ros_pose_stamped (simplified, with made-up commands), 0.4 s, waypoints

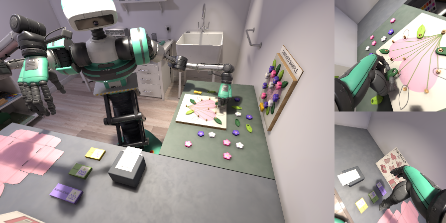R 487 -97 390, 0 0 -100, 100 0 0, 96, tips 15 -12 123, 21 106 124, 4 106 125, -13 107 122, -28 104 102. L 260 628 43, -8 2 -100, -88 47 8, 12, tips 18 -28 106, 18 -65 108, 6 -45 63, -10 -43 56, -22 -42 51. Base. Camera 961 198 667, -75 10 -65, 19 98 -7
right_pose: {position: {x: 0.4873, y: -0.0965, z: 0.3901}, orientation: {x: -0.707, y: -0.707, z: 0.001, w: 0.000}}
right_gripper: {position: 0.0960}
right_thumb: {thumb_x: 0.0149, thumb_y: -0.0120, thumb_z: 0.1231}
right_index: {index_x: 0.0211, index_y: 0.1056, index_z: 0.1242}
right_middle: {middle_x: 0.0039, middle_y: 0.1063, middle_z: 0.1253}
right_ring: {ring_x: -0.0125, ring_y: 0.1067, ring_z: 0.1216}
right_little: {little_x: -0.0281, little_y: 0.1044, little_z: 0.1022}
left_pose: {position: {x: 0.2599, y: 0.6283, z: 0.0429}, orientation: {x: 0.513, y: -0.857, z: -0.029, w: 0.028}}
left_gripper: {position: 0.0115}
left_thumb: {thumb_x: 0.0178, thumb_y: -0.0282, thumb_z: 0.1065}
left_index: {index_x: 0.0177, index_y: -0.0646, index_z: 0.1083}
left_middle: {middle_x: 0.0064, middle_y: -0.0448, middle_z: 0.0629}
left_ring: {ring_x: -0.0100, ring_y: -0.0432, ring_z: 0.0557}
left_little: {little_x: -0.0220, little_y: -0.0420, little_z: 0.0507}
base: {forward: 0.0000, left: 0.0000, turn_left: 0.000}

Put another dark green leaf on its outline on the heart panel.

right_pose: {position: {x: 0.4873, y: -0.0966, z: 0.3901}, orientation: {x: -0.707, y: -0.707, z: 0.001, w: 0.000}}
left_pose: {position: {x: 0.2599, y: 0.6276, z: 0.0384}, orientation: {x: 0.513, y: -0.857, z: -0.031, w: 0.024}}
left_gripper: {position: 0.0000}
left_thumb: {thumb_x: 0.0176, thumb_y: -0.0326, thumb_z: 0.1040}
left_index: {index_x: 0.0188, index_y: -0.0576, index_z: 0.1054}
left_middle: {middle_x: 0.0064, middle_y: -0.0448, middle_z: 0.0628}
left_ring: {ring_x: -0.0101, ring_y: -0.0435, ring_z: 0.0556}
left_little: {little_x: -0.0217, little_y: -0.0420, little_z: 0.0507}
base: {forward: 0.0000, left: -0.0001, turn_left: -0.001}
